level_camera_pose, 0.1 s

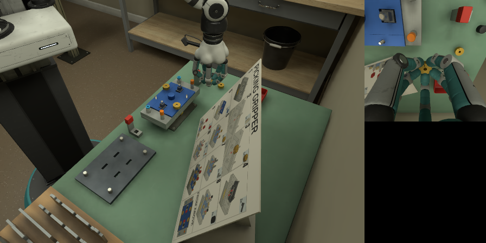R 85 532 691, 1 100 1, 100 -1 8, 18, tips 0 -18 146, 17 -6 147, 8 15 146, -10 13 146, -16 -4 146. Base. Camera 636, -1 73 68, 100 2 0
R521633423501600501600499508018t500500500i500500500m500500500r500500500l500500500 B500500500

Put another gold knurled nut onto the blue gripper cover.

R517630420500600500588500548003t500515491i478510485m492482488r513483486l521503487
